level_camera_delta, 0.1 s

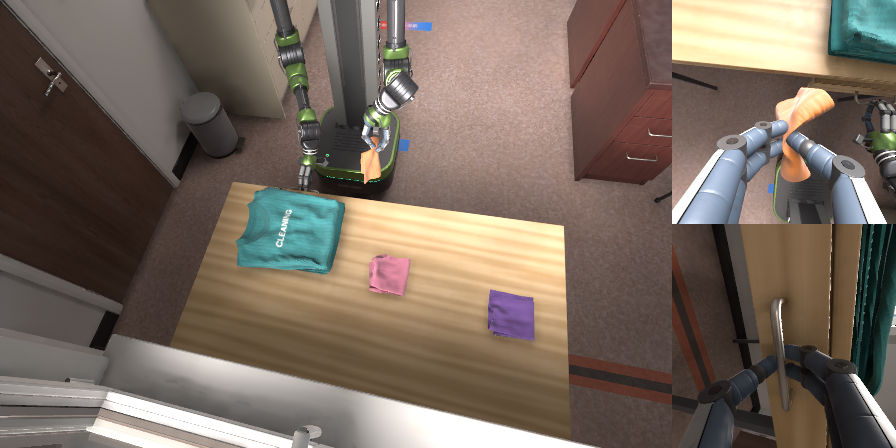R -282 1316 823, -20 27 -94, -6 -96 -27, 3, tips 0 -14 144, 12 7 146, -12 7 146. L 18 1080 831, -6 96 -27, -98 0 21, 0, tips 0 11 145, 12 -4 147, -12 -4 147. Base. Camera 2022, -10 89 44, 99 11 0

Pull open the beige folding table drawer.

R503499513500500500497t500527484i500479488m500477487 L500499501500500500500t500483492i500514492m500514493 B500500500
